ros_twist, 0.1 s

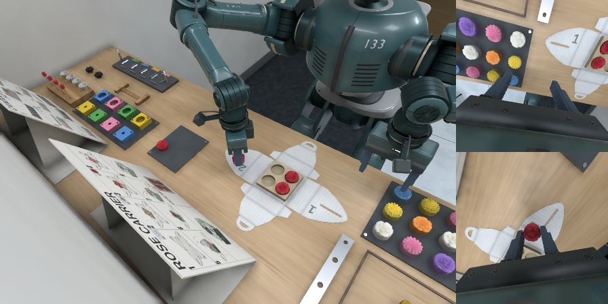R 447 -112 62, 0 1 -100, -71 -71 0, 33. L 338 216 118, 1 1 -100, 0 -100 -1, 79. Base. Camera 806 226 659, -45 -47 -76, -64 76 -9

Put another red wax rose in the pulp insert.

right_twist: {linear: {x: -0.020, y: 0.208, z: -0.015}, angular: {x: 0.00, y: 0.00, z: 0.00}}
right_gripper: {position: 0.028}
left_twist: {linear: {x: 0.000, y: 0.000, z: 0.000}, angular: {x: 0.00, y: 0.00, z: 0.00}}
left_gripper: {position: 0.079}
cmd_vel: {linear: {x: 0.000, y: 0.000}, angular: {z: 0.00}}
